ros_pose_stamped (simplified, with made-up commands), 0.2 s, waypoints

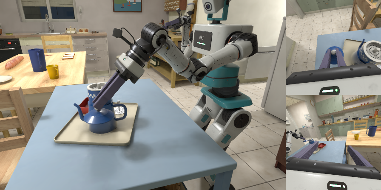R 287 -349 1202, 91 38 -19, 32 -90 -31, 128. L 724 488 1022, 68 7 -73, 10 -99 0, 21. Camera 690 1012 1254, -18 -91 -38, -98 20 0
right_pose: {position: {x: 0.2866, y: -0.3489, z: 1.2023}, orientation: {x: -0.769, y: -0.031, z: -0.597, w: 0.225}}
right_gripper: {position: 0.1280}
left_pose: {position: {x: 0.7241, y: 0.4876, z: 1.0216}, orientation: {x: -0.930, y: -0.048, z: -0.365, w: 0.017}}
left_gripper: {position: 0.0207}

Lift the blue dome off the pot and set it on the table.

right_pose: {position: {x: 0.2866, y: -0.3491, z: 1.2023}, orientation: {x: -0.769, y: -0.031, z: -0.597, w: 0.225}}
left_pose: {position: {x: 0.7239, y: 0.5068, z: 0.9721}, orientation: {x: -0.929, y: -0.050, z: -0.365, w: 0.020}}
left_gripper: {position: 0.0000}
